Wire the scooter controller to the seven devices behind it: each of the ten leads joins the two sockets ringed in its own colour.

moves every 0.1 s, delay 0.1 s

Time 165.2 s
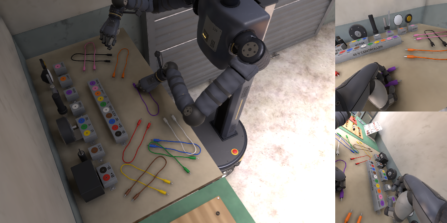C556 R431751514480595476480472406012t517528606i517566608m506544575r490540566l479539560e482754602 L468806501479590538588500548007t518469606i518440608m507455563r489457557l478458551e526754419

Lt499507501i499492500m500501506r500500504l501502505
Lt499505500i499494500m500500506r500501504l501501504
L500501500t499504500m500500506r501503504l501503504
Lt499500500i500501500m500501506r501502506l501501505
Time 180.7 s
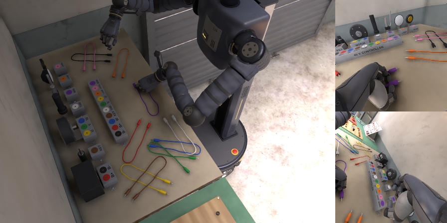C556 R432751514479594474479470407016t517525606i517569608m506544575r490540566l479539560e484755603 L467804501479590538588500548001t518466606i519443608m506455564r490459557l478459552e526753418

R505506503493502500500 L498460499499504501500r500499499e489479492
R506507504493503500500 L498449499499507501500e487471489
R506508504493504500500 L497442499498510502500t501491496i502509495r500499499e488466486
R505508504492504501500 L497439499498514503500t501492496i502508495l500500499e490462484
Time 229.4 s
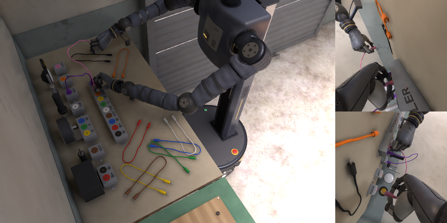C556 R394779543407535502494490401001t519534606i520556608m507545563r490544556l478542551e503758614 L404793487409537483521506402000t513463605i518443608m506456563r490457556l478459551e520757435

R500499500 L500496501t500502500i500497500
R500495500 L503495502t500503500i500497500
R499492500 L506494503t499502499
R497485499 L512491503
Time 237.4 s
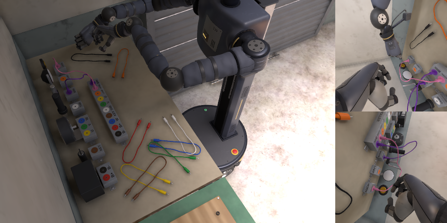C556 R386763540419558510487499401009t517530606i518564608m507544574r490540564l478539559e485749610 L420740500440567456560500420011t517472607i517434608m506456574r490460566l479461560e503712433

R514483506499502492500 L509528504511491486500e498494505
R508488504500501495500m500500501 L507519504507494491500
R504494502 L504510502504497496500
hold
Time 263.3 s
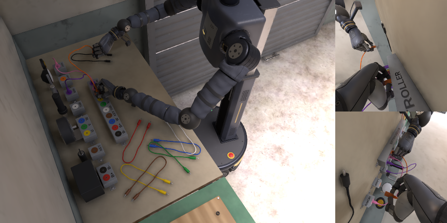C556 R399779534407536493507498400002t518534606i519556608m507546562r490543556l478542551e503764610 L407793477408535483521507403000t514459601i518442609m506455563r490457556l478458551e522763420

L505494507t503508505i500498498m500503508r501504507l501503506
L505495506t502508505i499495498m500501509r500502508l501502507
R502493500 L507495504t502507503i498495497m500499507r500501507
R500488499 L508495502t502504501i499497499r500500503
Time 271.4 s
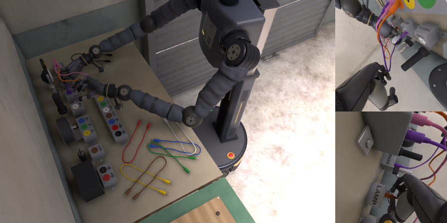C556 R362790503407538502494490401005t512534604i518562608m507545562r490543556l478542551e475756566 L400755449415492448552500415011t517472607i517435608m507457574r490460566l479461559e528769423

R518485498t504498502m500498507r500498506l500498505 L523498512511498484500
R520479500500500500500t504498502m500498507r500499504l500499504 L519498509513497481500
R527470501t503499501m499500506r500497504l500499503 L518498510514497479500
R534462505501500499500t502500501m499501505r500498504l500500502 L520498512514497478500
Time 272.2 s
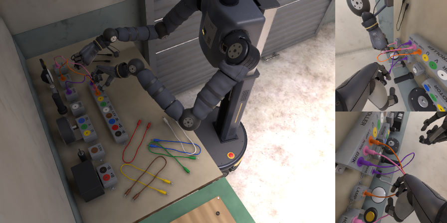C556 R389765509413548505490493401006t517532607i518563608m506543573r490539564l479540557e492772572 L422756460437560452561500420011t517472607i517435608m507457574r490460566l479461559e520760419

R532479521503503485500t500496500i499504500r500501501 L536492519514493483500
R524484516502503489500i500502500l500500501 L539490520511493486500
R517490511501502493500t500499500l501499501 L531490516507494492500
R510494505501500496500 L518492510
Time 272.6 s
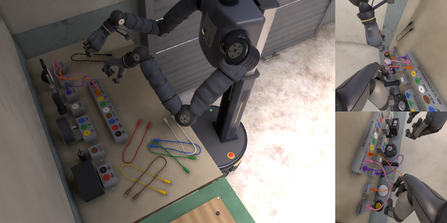C556 R401758518423563512484499401011t517528607i517566608m506543574r490540566l478540559e491771575 L437754468456580460567500426011t517472607i517435608m507457574r490460566l479461559e518761423

R504498501 L507495504500499499500
R500499500500500499500 L501498500500499499500
R500500499
hold
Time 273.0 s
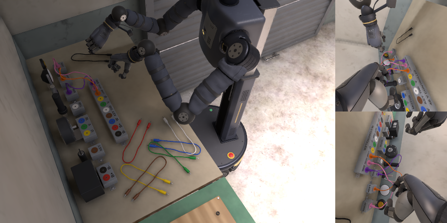C556 R404757520426566512484500401011t517528607i518566608m506543574r490540566l479539560e490771576 L442752471459582461569500428011t517472607i517435608m507457574r490460566l479461559e517761425

hold
hold
hold
L500501500 B500500504
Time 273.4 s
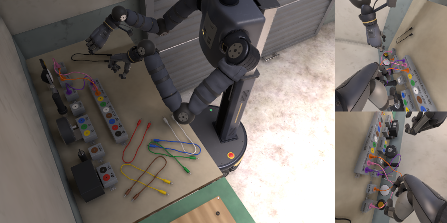C556 R404757519426566512484500401011t517528607i518566608m506543574r490540566l479539560e490771576 L442752470459583461569500428011t517472607i517435608m507457574r490460566l479461559e517761425

B500500514
B500500528
R500500498 L501500498 B500500540
B500500550
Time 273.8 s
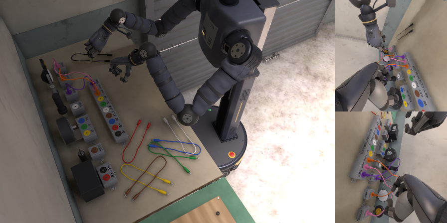C556 R404757510425566508490500401011t517528607i518566608m506543574r490540566l479539560e488771572 L444752463462582458574500432011t517472607i517435608m507457574r490460566l479461559e520761423

L501500498 B500500559
R501499499 B500500566
R501499499 B500500571
B500500573
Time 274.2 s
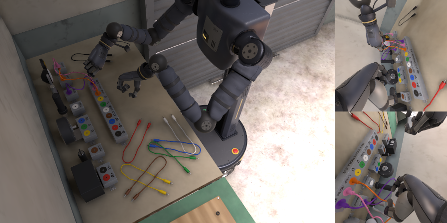C556 R408757478425566493509500400011t517528607i518566608m506543574r490540566l479539560e479771556 L457752439470583452585500447011t517472607i517435608m507457574r490460566l479461559e538761415

B500500573
B500500572
B500500568
B500500562
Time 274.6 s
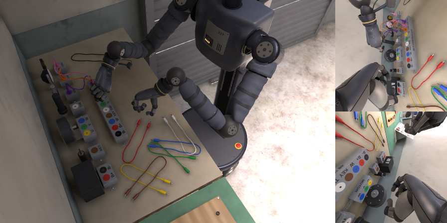C556 R421757441429566477531500405011t517528607i518566608m506543574r490540566l479539560e472771534 L476752415482583447595500468011t517472607i517435608m507457574r490460566l479461559e561761410

B500500553
B500500543
R499500501 B500500532
R499500502 B500500520
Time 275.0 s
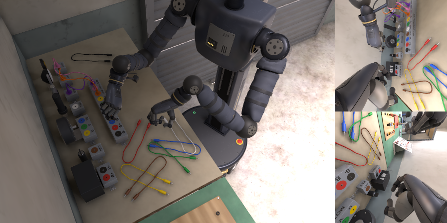C556 R435757417433566466546500411011t517528607i518566608m506543574r490540566l479539560e470771514 L494752401491583444599500484011t517472607i517435608m507457574r490460566l479461559e581761410

L499500501 B500500508
R498500502 L498500501
hold
L500499501
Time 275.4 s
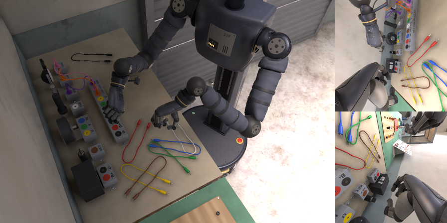C556 R436757416434566464547500412011t517528607i518566608m506543574r490540566l479539560e470771513 L495752400492583444599500485011t517472607i517435608m507457574r490460566l479461559e582761410

hold
hold
R501500500 L500500500
hold
hold
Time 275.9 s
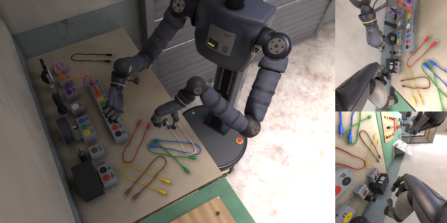C556 R436757416434566465547500412011t517528607i518566608m506543574r490540566l479539560e470771513 L495752400492583444599500485011t517472607i517435608m507457574r490460566l479461559e582761410

hold
R506501495501502498500 L504500498
R513503488503504495500 L508501496501499501500
R523505479505507490500 L514501493503499502500
R531507472506511486500e506490468 L519501490505499502500
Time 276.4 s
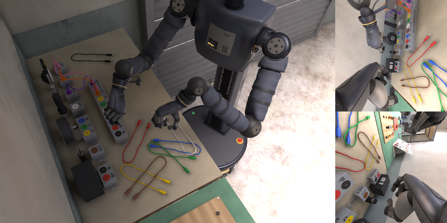C556 R438758414435569468545500410011t517528607i518566608m506543574r490540566l479539560e471770510 L497752399491583445599501486011t517472607i517435608m507457574r490460566l479461559e584761410

R534508469506514482500e497482469 L525503487507498502500
R533509470506515479500e494478470 L529503485508497503500
R531508472505515478500e496477471 L530503485509497505500
R530508473504515478500e497477474 L530503485510497505500
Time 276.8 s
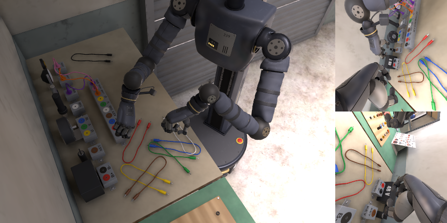C556 R453762402452587487526500403011t517528607i518566608m506543574r490540566l479539560e471763495 L507753394490587453599506489011t517472607i517435608m507457574r490460566l479461559e594764409

R530508474503516478500e498479478 L531503484510497505500
R529508474501516477500e499481481 L531503484510497505500
R528509475499515477500e501486485 L531503485510498505500
R528511475498515477500e510494485 L530503485510498505500
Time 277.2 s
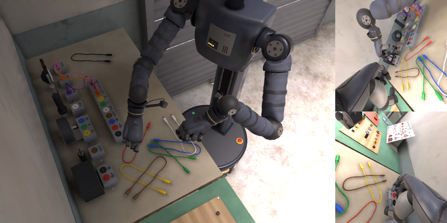C556 R468766390482598500502500400011t517528607i518566608m506543574r490540566l479539560e471754485 L521755388484593466599516495011t517472607i517435608m507457574r490460566l479461559e608767411

R528514475497516478500 L530503485510498505500
R529518475496516478500 L531503484508499505500
R528528477494516478500e522514497 L530504485507499504500
R525536479493515480500e512513504 L527503486506499504500
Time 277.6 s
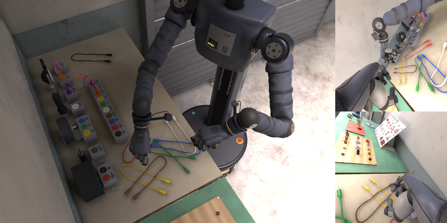C556 R484774377521598495475500403011t517528607i518566608m506543574r490540566l479539560e481755479 L536756381476595480597525500011t517472607i517435608m507457574r490460566l479461559e624769415

R519538484494512484500e506512506 L521502489
R513535489495508489500e505510505 L516502492501500500500
R509527492497504494500e502504503 L511501494
R506517495e501500500 L508501496
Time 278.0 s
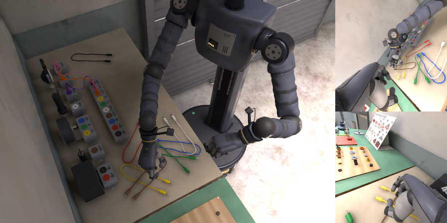C556 R492788371539591484460501408011t517528607i518566608m506543574r490540566l479539560e483759480 L544757377473595484596528502011t517472607i517435608m507457574r490460566l479461559e629769417

R503508498499501500500
hold
hold
hold
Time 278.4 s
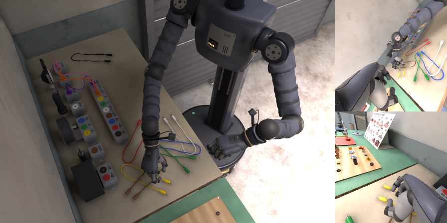C556 R494793369540590482459500409011t517528607i518566608m506543574r490540566l479539560e483759480 L547758375473595484596528502011t517472607i517435608m507457574r490460566l479461559e631768417

R499500500
hold
hold
L500500501
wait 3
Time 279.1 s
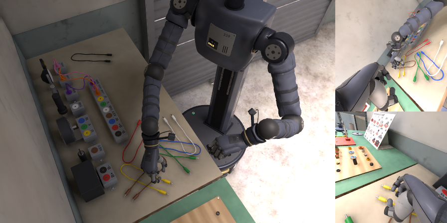C556 R494793369540590482459500409011t517528607i518566608m506543574r490540566l479539560e483759480 L546758376473595484596527502011t517472607i517435608m507457574r490460566l479461559e631768418

R504506498e498497499
R507513497e497496498
R508519496e499496497
R508522496e501497496
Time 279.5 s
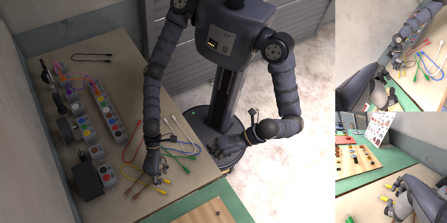C556 R496797368540590482459500409011t517528607i518566608m506543574r490540566l479539560e483758480 L546758376473595484596527502011t517472607i517435608m507457574r490460566l479461559e631768418

R506521497e500496496
R503517499e499496497
R501512500e500498498
R500508501e501501499
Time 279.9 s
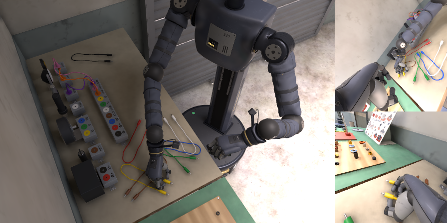C556 R498805367540590482459500409011t517528607i518566608m506543574r490540566l479539560e483756478 L546758376473595484596527502011t517472607i517435608m507457574r490460566l479461559e631768418

R500504500
hold
hold
Ri500500499
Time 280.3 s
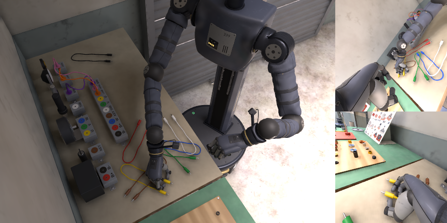C556 R498806367540590482459500409011t518528606i518565608m506543574r490540566l479539560e483756478 L546758376473595484596527502011t517472607i517435608m507457574r490460566l479461559e631768418

hold
Rt499501500i499499500
Rt499505500i500496500
R500501500
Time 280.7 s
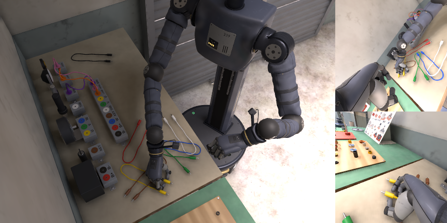C556 R498806367540590482459500409009t518529606i518564608m506543574r490540566l479539560e483756478 L546758376473595484596527502011t517472607i517435608m507457574r490460566l479461559e631768418

Rt500504500i501495500
R500500501i501495500
Rt500502500i501495500
Rt500502500i500495500
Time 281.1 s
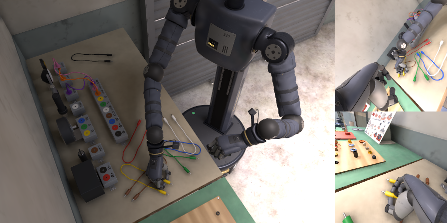C556 R498806367540590482459500409003t518533606i519559608m506543574r490540566l479539560e483756478 L546758376473595484596527502011t517472607i517435608m507457574r490460566l479461559e631768418

R500500500t500500499i500498499
Rt500504498i500495497m500500498r500500498l500501498
Rt501508496i502492495m500500497r500500497l500500497
Rt501509496i502492496m500500497
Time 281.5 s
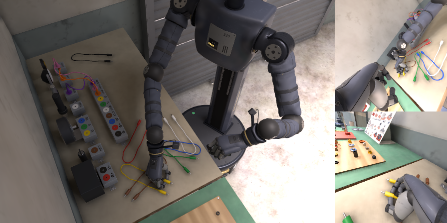C556 R498806367540590482459500409001t518534606i519557607m506543573r490540565l479539558e483756478 L546758376473595484596527502011t517472607i517435608m507457574r490460566l479461559e631768418

Rm500500497r500500497l501500498
Ri501492496m500500497r500500497l501501498
Rm500500497l501501498
Rm500500497r500500497l500500498
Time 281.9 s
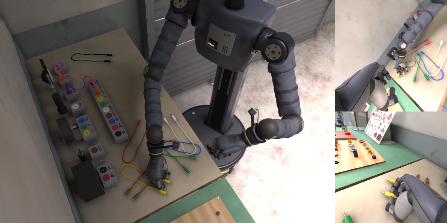C556 R498806367540590482459500409000t518535606i519557607m506543568r491540561l479540555e483756478 L546758376473595484596527502011t517472607i517435608m507457574r490460566l479461559e631768418

hold
Rm500500497r500501497l500500498
hold
R500497500t501513494i502487493m500501498 L499500501t500503499i500497499
R500493500t502515492i503485491m500501498r499501499l500501499 L498500503
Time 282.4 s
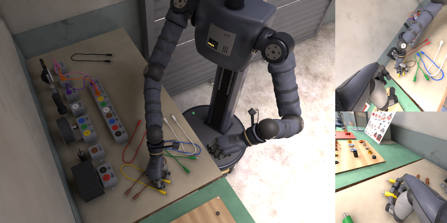C556 R498806367540590482459500409000t518535606i519557607m506543565r491541557l479540553e483756478 L546758376473595484596527502011t517472607i517435608m507457574r490460566l479461559e631768418

R500484500t502516491 L497501506
R499472501t501512494i502489494m500501499r499501499l500501499 L496501509499501500500t500501500i500499500
R499463502500499500500t501507497i501493497m500501499r500501499l500501499 L494501511499501499500
R498457504500497501500 L493502514499502499500e494504502
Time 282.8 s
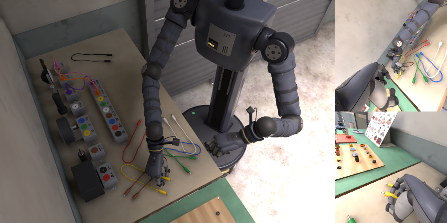C556 R498795367540590482459500409001t517535606i518556608m506545563r490542556l478541551e479754479 L544758379474595484596527501015t517474606i517432607m507457574r490460566l479461559e630769418

R497456506499496501500r500501499 L492502515499502499500
R496456507499496501500t501508496i502491495 L491502515499502499500
R496456508499495501500t501509496 L491502515499502499500
R496456509498494501500e483484502 L492503515499502498500
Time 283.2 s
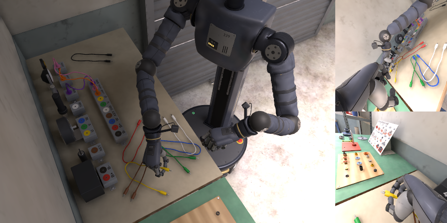C556 R496777370539590483464498407001t517535606i519556608m506545562r490543556l478542551e474751479 L541759385474595483597526498015t517475606i517432607m507457574r490460566l479461559e628771419

R495457510498494501500 L492502516498503498500
R494457510499494500500 L492502515498503499500
R494457511499494500500 L492502515499502499500
R494457511498493501500 L492502515499502499500
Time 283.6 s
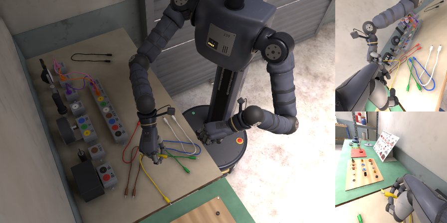C556 R494756375540590484474494404001t517535606i519556608m506545562r490543556l478542551e466742480 L537760393476595482597523493015t517475606i517432607m507457574r490460566l479461559e626772420

R494457511498493501500 L492502516498503499500
R494457511498493501500 L492502515498503498500
R494458511498493501500 L491502515498503498500
R494458511498493501500 L491502515498503499500e491504503
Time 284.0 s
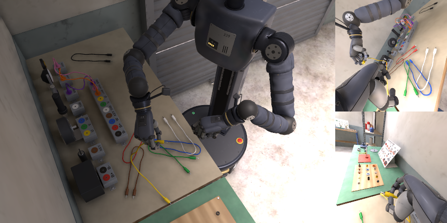C556 R491739379540590485483491402001t517535606i519556608m506545562r490543556l478542551e462736480 L534761398478595480597520489015t517475606i517432607m507457574r490460566l479461559e624772420

R494457511498492501500 L492502515498503499500e491504503
R494457512497492500500 L492502515498503499500e492503501
R494457512497493500500 L492502516498503499500e492502500
R494457512498493501500 L492502516498503498500e492502501
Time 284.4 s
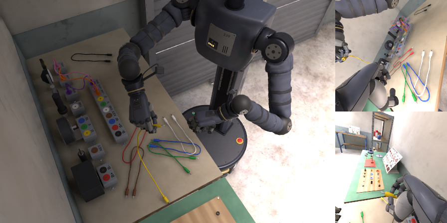C556 R488718385541590486496486401001t517535606i519556608m506545562r490543556l478542551e458725480 L529762406479595478597518483015t517475606i517432607m507457574r490460566l479461559e620774420

R495458514498492501500 L492502515498504498500e491501501
R496460517497492500500 L492502515498504499500e491502501
R497463522497492500500 L492502515498503499500
R497466528497492500500 L492502515498503499500
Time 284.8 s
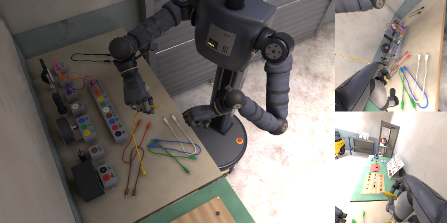C556 R486702391541590487507483402001t517535606i519556608m506545562r490543556l478542551e456718479 L526763412479595476596515478015t517475606i517432607m507457574r490460566l479461559e616774421

R498470534497492500500 L491502515498503499500
R501475539498492500500 L491502516498503499500
R503483546498492500500t502511495i502489494e485502521 L492502516497504499500
R505490553497491500500t502513494i502488493 L492502515497504499500
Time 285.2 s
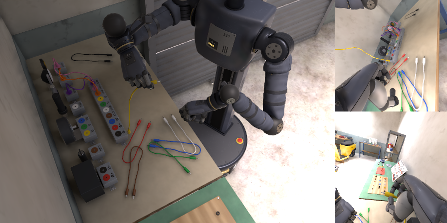C556 R486689410543590488520478405001t517534606i521556608m506545562r490543556l478542551e450714487 L522764419480594473595512472015t517475606i517432607m507457574r490460566l479461559e611775421

R506496558497490500500t502514492i500487491 L492502515498503499500
R507501560497490499500t503516491i499486491 L492502515498503499500
R508504561497490499500t503516490i502485490 L492502516498503499500
R509505561497490499500 L492503516498503499500
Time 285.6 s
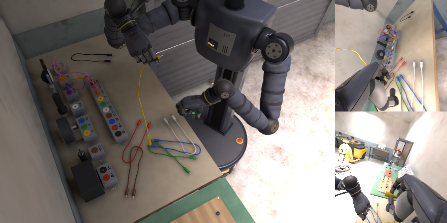C556 R489688437544589489533472410001t517535606i519556608m506545562r490543556l478542551e444722499 L518765426480594471594510467015t517475606i517432607m507457574r490460566l479461559e606776422

R509505561498491499500 L492503515497503499500
R509504560498491499500 L492502515497504499500
R508505560498491499500 L492502515498504499500
R508508560499492499500 L492502515498503499500
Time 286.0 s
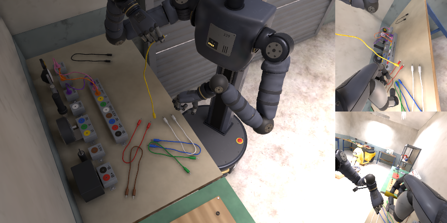C556 R493690460546588490543468416001t517535606i519556608m506545562r490543556l478542551e441727510 L515766432480593468592507462015t517475606i517432607m507457574r490460566l479461559e603776423

R506513556500494499500e499521534 L492502515498503499500
R502520550500496499500e504526533 L492502515498503499500
R496525528500497499500e507527534 L492502515498503500500
R490528501e508522529 L492502515498503500500
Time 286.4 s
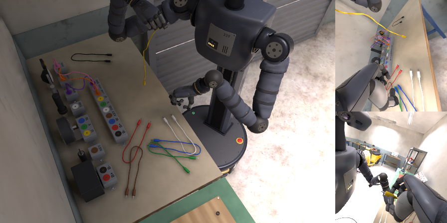C556 R494697483547588492549466420001t517535606i519556608m506545562r490543556l478542551e440736525 L511767438480592466591504458015t517475606i517432607m507457574r490460566l479461559e597777424

R485527482e508519514 L492503514498502499500
R481523474t503511494i502489493 L492503514499502499500e489495495
R480519472t502510495i501491494 L492502514499503500500e491490487
R480517472t502511494i502489493 L492502514498503500500e491489487
